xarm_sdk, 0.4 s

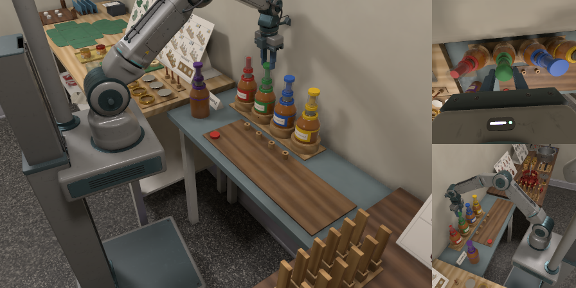R 680 110 256, 6 1 -100, 14 -99 0, 38. Base. Camera -25 -903 816, 34 72 -61, 90 -44 -2
arm.set_servo_cartesian([679.7, 110.4, 256.1, 179.9, -3.6, 7.9])
arm.set_gripper_position(295)
base.move(0.0, 0.0, 0.0)

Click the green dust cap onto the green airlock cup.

arm.set_servo_cartesian([679.1, 110.5, 254.8, 180.1, -0.3, 7.9])
arm.set_gripper_position(218)
base.move(0.1, 0.0, 0.0)
